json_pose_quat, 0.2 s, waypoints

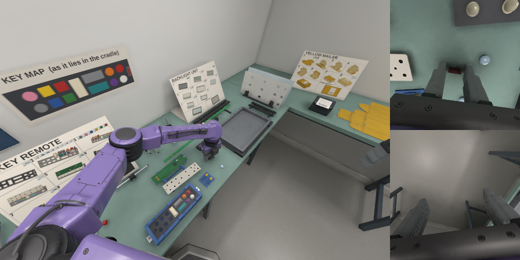R 461 -450 1164, 0 0 -100, 0 100 0, 94. L 566 53 870, 0 0 -100, 70 -71 0, 32. Base. Head 14 46. Camera 129 20 1520, 68 17 -72, 25 -97 0
{"right": {"position": [0.461, -0.450, 1.164], "rotation": [0.002, 0.002, -1.000, -0.002], "gripper": 0.094}, "left": {"position": [0.566, 0.053, 0.870], "rotation": [0.000, 0.925, 0.381, 0.000], "gripper": 0.032}, "base": [0.000, 0.000, 0.000], "head": [0.248, 0.798]}

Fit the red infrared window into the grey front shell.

{"left": {"position": [0.566, 0.053, 0.871], "gripper": 0.017}}
